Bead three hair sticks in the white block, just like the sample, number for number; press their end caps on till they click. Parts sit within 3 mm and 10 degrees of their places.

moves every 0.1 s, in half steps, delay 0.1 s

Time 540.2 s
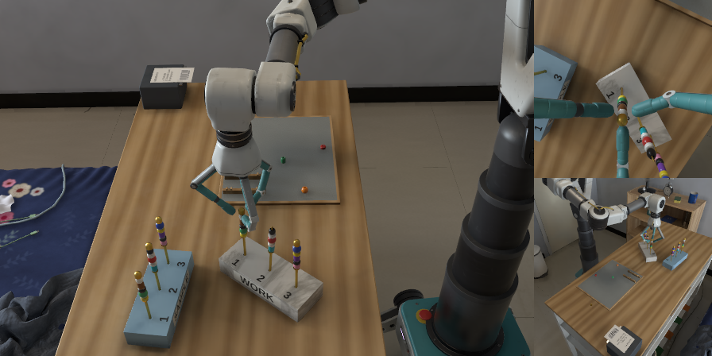C541 R483698443501600500599499484024t500482667i516509667m484509667e519627528

hold
hold
hold
R504476508
R504458522
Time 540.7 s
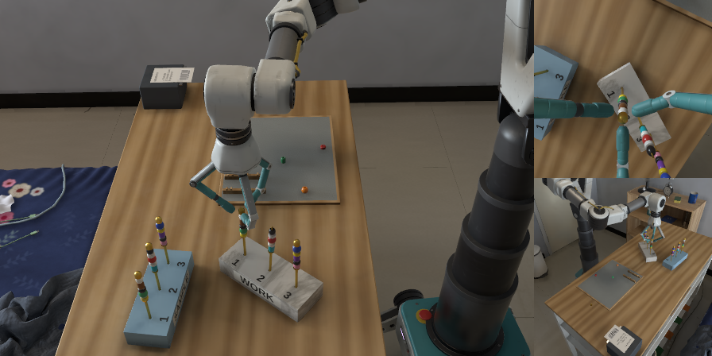C541 R483696444501600500599499484024t500482667i516509667m484509667e519626528

R506456544500496500500
R506472566500492500500
R508490590500486500500
R510502608500484500500
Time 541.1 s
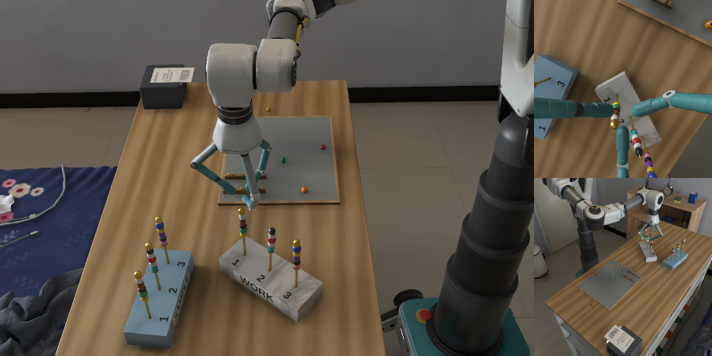C541 R484691454500600500599500488024t500482667i516509667m484509667e520624539

R513510622502484500500
R513514628502484500500
R513514630502482498500
R511512630500482498500
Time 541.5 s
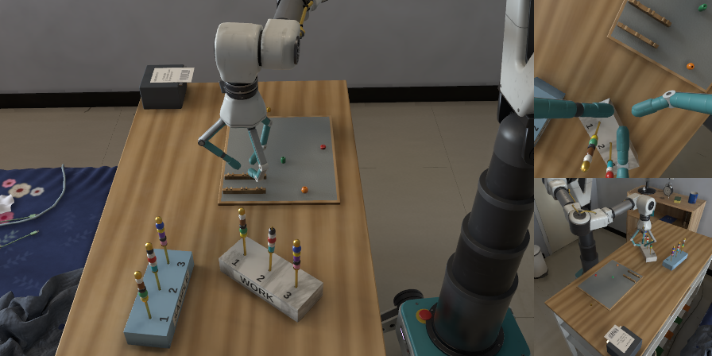C541 R486693476500600500600500498024t500482667i516509667m484509667e526624558

R513512630500484498500
R513512630500484500500
R513514630502484500500e562478600
R511512628502484500500
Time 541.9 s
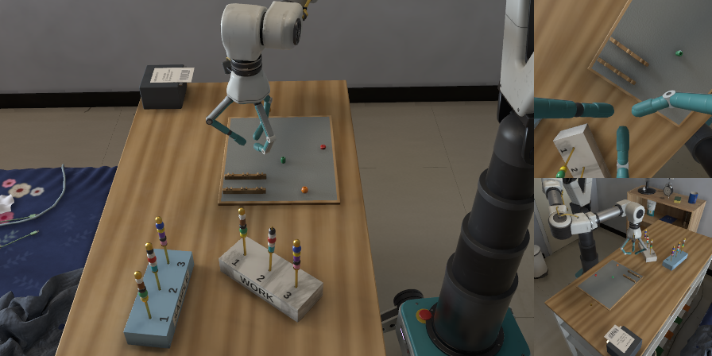C541 R487696499500600500600500508024t500482667i516509667m484509667e536622577

R513514630502484500500
R513512630500482500500
R513512630500482500500
R511512630500484500500
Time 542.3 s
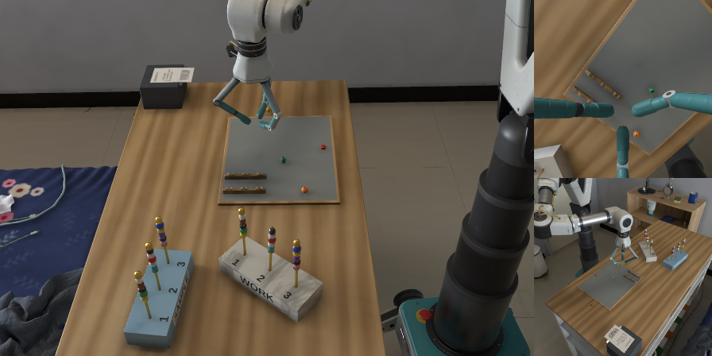C541 R489698522500600500598500519024t500482667i516509667m484509667e548618591

R511512630500484500500
R513514632502484500500
R513512630502484500500
R513512630502484500500
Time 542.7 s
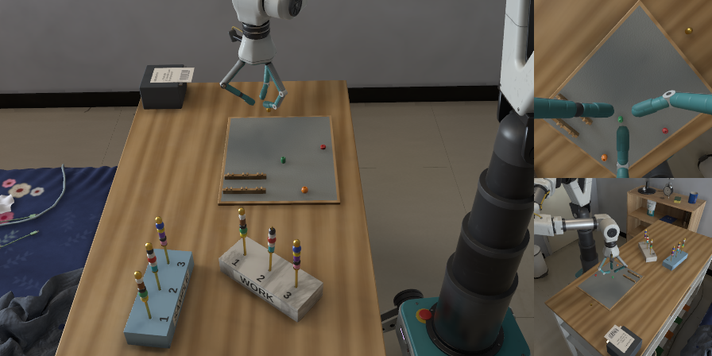C541 R491701545500600500596500528024t500482667i516509667m484509667e561613602

R513512630500484500500
R511514630500482500500
R511518628500480500500
R510528620500480500500
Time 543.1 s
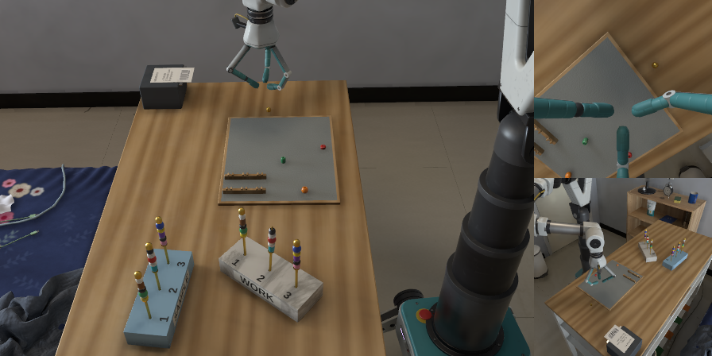C541 R492704568501600500592499538024t500482667i516509667m484509667e572609608

R508552598
R508578572
R506600540e490524492
R504606516e480530486
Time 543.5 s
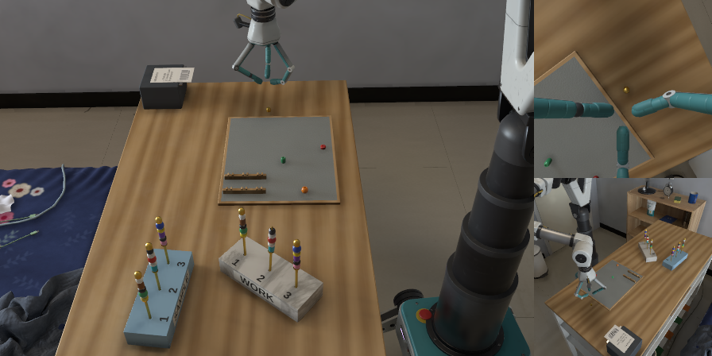C541 R493716582501600499590499543024t500482667i516509667m484509667e575610609

R502590502502500502500
R504568498
R504538498
hold
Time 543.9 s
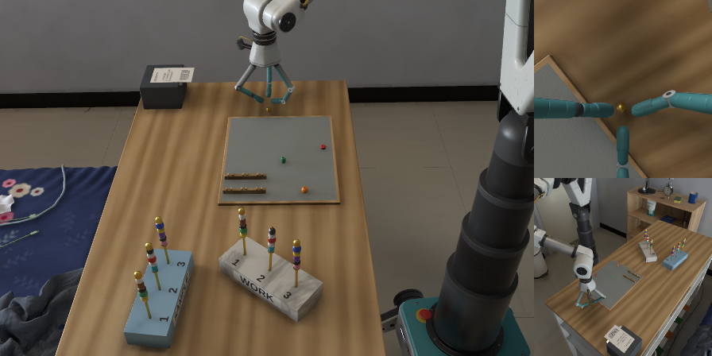C541 R494730583501600500590499543024t500482667i516509667m484509667e572615607

hold
hold
hold
R502508496
R502520494
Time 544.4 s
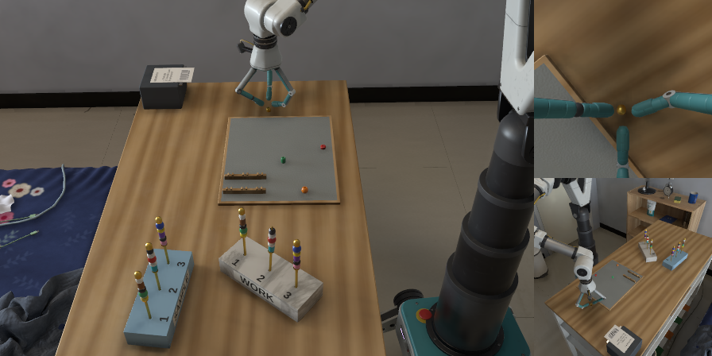C541 R493731583500600500590500543024t500482667i516509667m484509667e571615607

R502528494
R502526496
R502516498
hold
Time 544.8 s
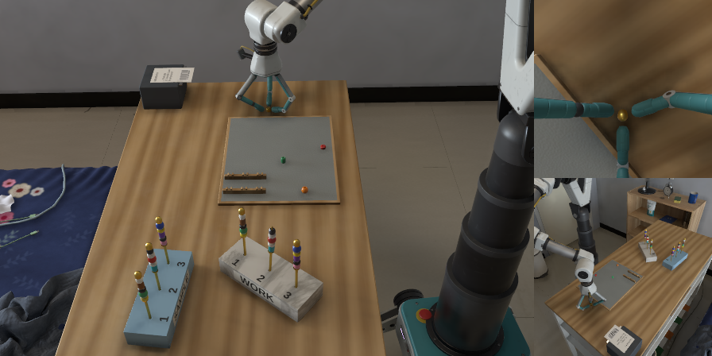C541 R493736582501600500590499543024t500482667i516509667m484509667e570617606

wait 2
Rt500502500i498499500m502499500
Rt500505500i496498500m504498500
Rm504498500
Rt500505500i496498500m504498500
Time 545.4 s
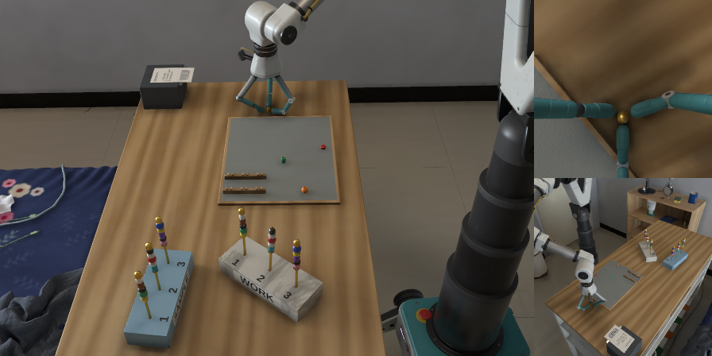C541 R493736582500600500590500543018t500485667i513508667m487508667e570617606

Rt500505500i496497500m504498500
Rt500505500i496497500m504498500
Rt500505500i496497500m504497500
Rt500501499i498499499m502499499
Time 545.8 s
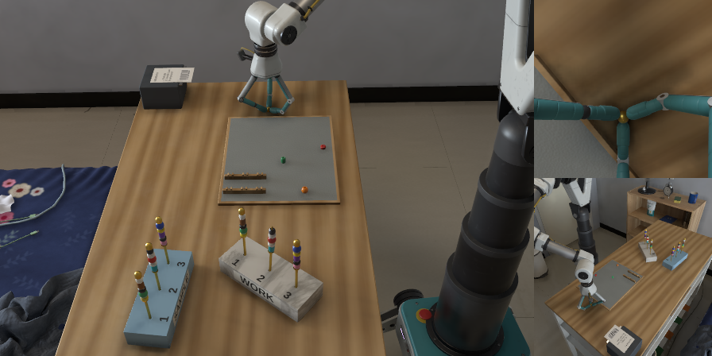C541 R493736582500600500590500543009t500490668i510505668m490506668e570617606

Rt500503497i496498497m504497497
hold
hold
R502494498
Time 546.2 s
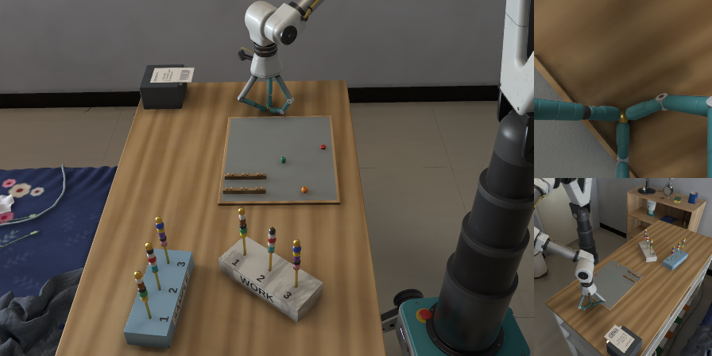C541 R493736582500600500590500543008t500490667i509505667m490505667e570617606

R502488494
R502474480
R504460462
R504456440500504500500
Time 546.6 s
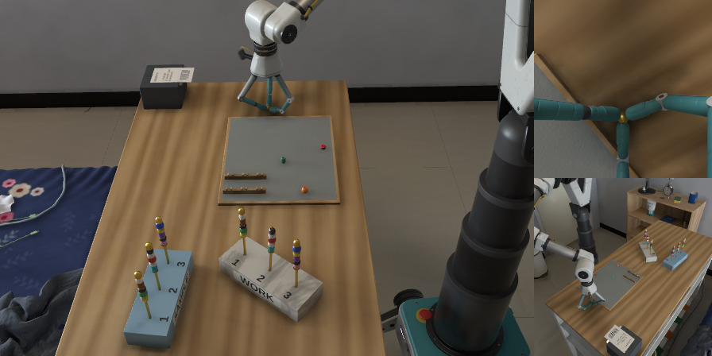C541 R493734581500600500590500543008t500490667i509505667m490505667e571616606

R504460422500510500500
R504464402500514500500
R504464386500514500500
R506462376500514500500
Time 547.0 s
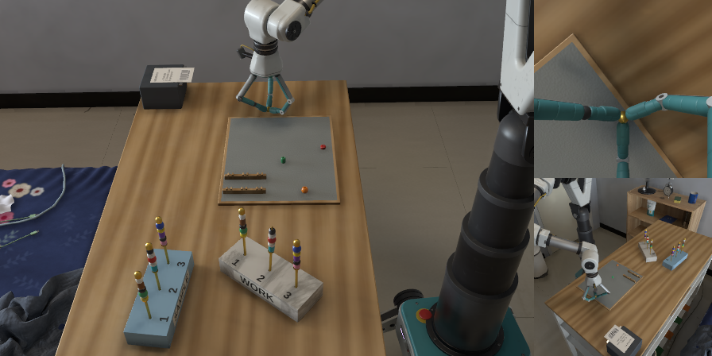C541 R494727567500600500592500538008t500490667i509505667m490505667e568617605

R505462372500514498500e458514474
R505462372500516498500
R505462372500516500500
R505462372500516500500
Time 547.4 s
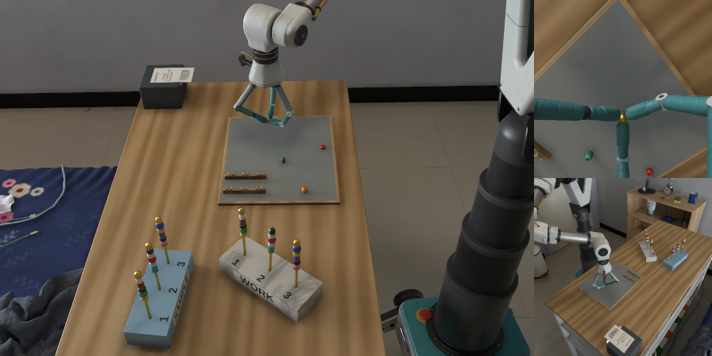C541 R494721545501600500595499530008t500490667i509505667m490505667e560620600

R507462372500514500500
R505462370500514500500
R505462372500514500500t500502499m504498497
R505462370500514500500
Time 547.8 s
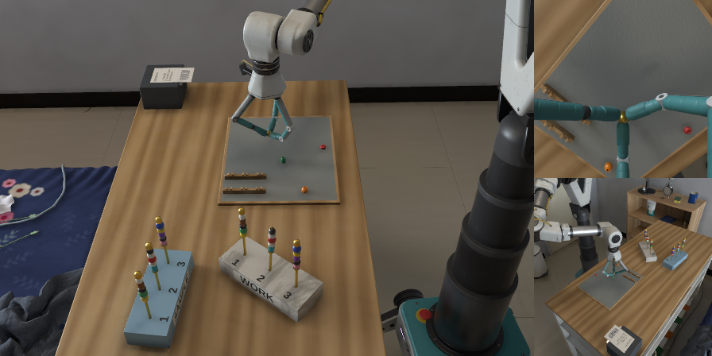C541 R495715523500600500598500521008t500490667i509505667m491505667e551625591

R505462372500514500500e438516432
R505462372500516500500
R505462372500516500500
R505462372500516500500
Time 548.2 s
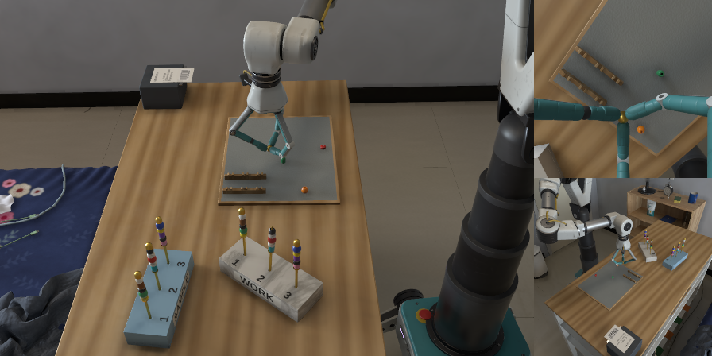C541 R496709501500600501599500512008t500490667i509505667m491506667e539628578

R505462372500514500500
R505460372500514500500
R505462372498514500500
R505462372498514500500
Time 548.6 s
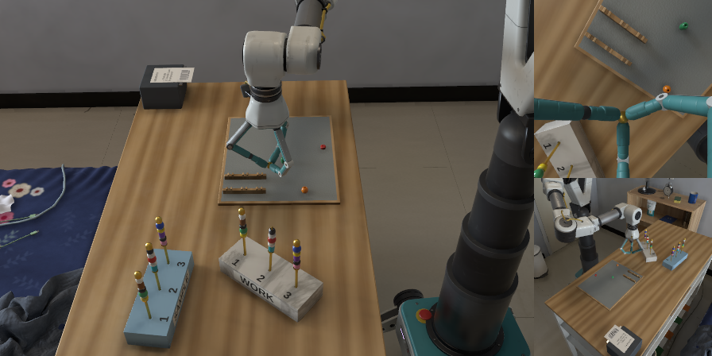C541 R496702479500600501600500503008t500490667i509505667m491506667e529630561

R505462372500514500500
R507462372500516500500
R507462374500516500500
R506464380500516502500
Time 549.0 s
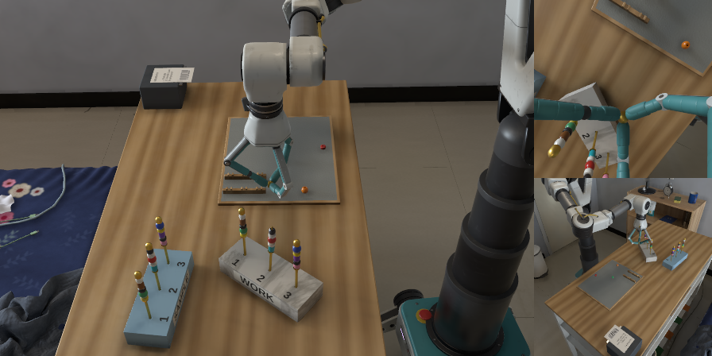C541 R497696457501600500600499494008t500490667i509505667m491506667e522630542

R506468390500514502500
R506474410500512502500
R504482430498508500500
R504494450498506500500
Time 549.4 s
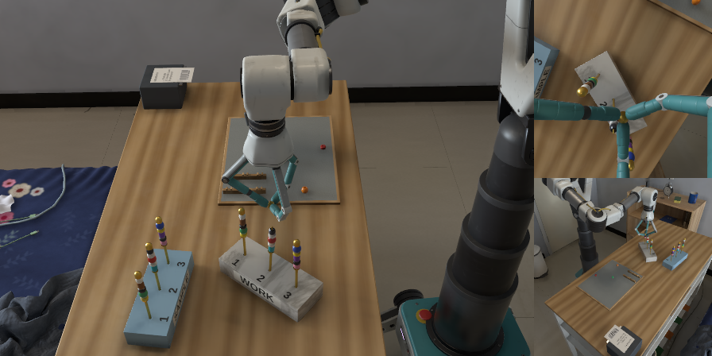C541 R497691439500600501599500486008t500490667i509505667m491506667e520629526

R504504464
R504506478
hold
R502500496
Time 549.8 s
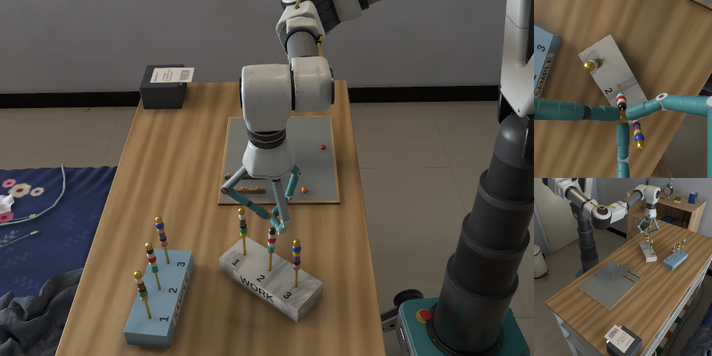C541 R498692433501600500599499484008t500490667i509505667m491506667e520629522

hold
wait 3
R502502498
R502508500i496499497m503498498
R502512500
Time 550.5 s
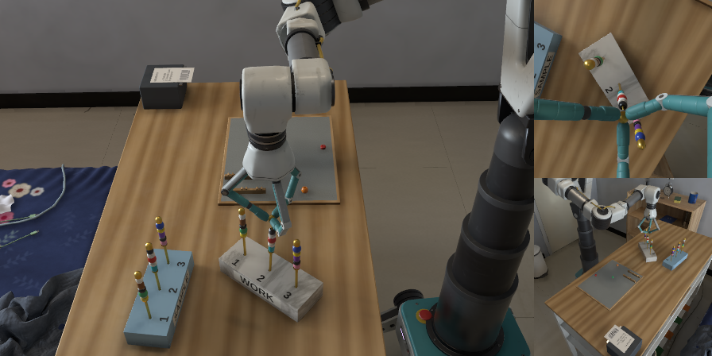C541 R498692433500600500599499484008t500490667i509505667m491506667e520630522

R502512500
R502510498
R502508498
R502508498
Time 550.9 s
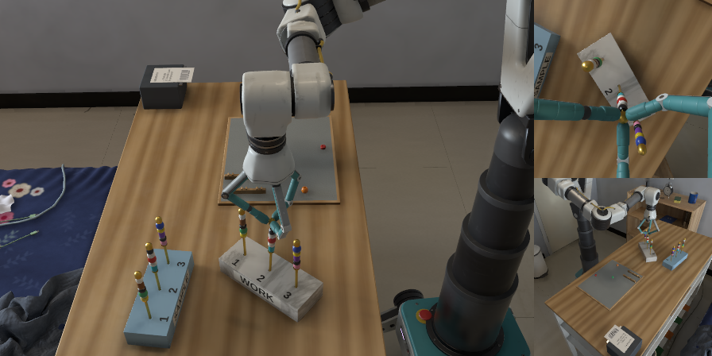C541 R497695433500600500599499484008t500490667i509505666m490506667e520631522

R502506498
R502506498
hold
hold
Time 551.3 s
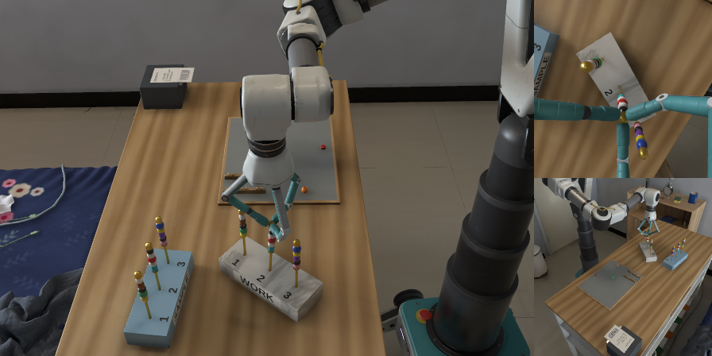C541 R497696433500600500599499484008t500490667i509505666m490506667e520631522

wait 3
R500500498
R498502498
R498502498
R498502498
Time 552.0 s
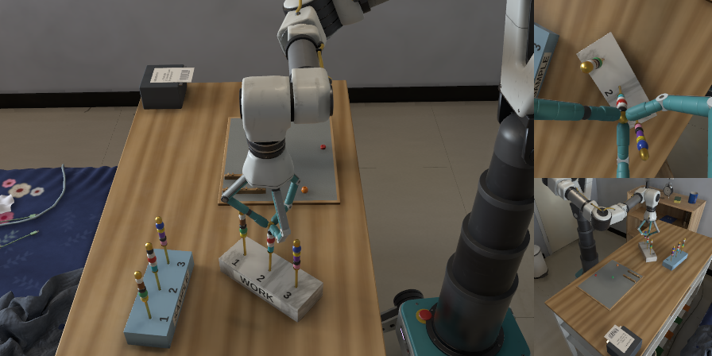C541 R497697433500600500599499484008t500490667i509506666m490506667e520631522

R496502498
R496502498
R496504498
R496504498i497498499m503497499
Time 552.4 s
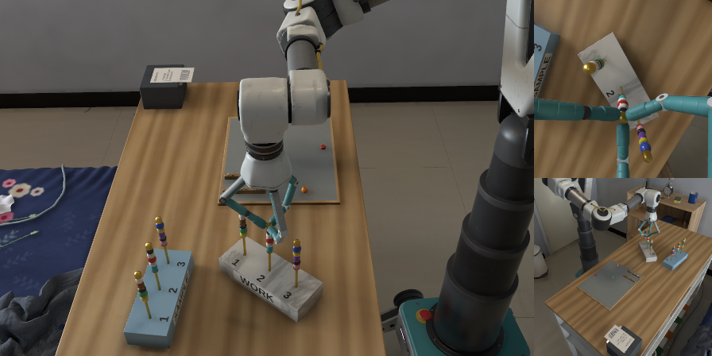C541 R496697433500600500599499484008t500490667i509505666m491506666e520631521

R494504496
R492502496
R490502496
R488502498502500500500
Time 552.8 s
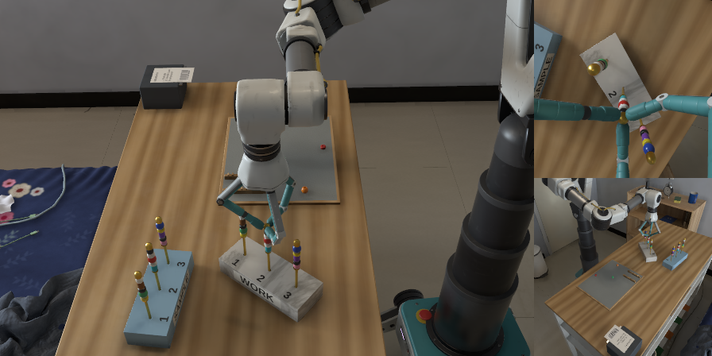C541 R495697433500600500599500484008t500490666i509505666m490505666e520631521

R494502498
R504502500
R512500500
R516500502
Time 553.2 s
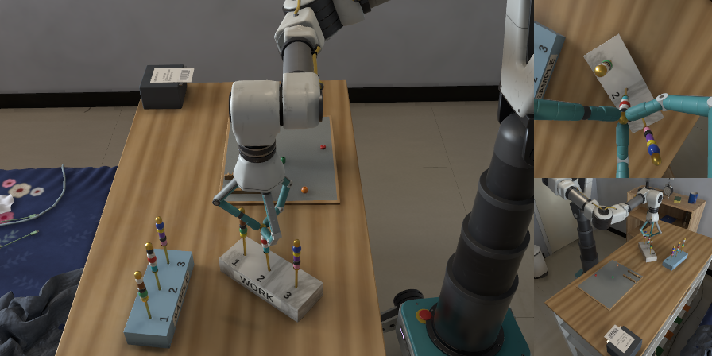C541 R494697433501600500599500484008t500490666i509505666m490505666e520631520

R514500502
R510502500
hold
hold
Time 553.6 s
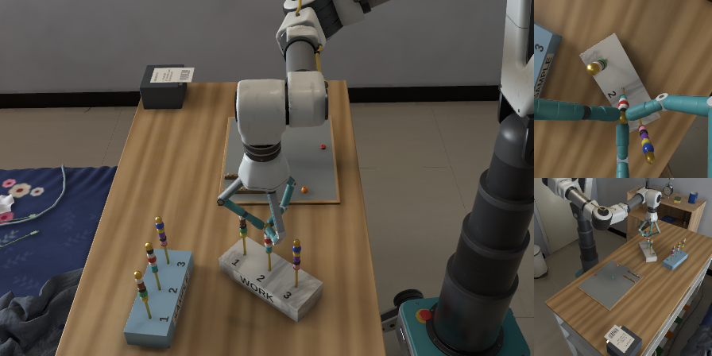C541 R496697433500600500599500484008t500490666i509505666m490505667e520631521

hold
R504500500
hold
hold
R504500500
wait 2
Rt500501499i499499499m502499499
Rt500501500i499500500m501500500
Rt500499500i501501500m499500500
Rt500498500i501501500m498501500
Rt500497500i502501500m498501500
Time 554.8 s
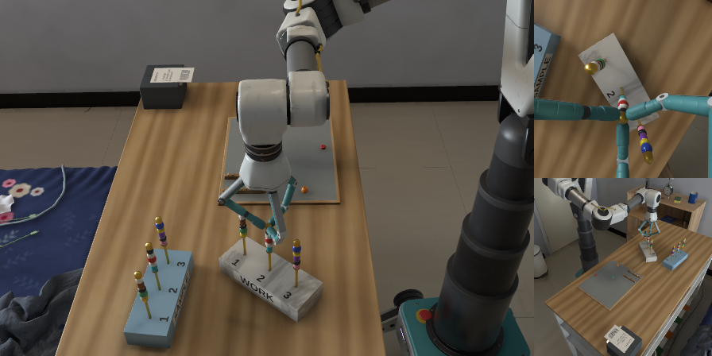C541 R496697433501600500599500484010t500489667i510506666m489506667e520631521

Rt500497500i503501500m497502500
Rt500495500i505503500m496503500
Rt500495501i504502501
Ri503502501
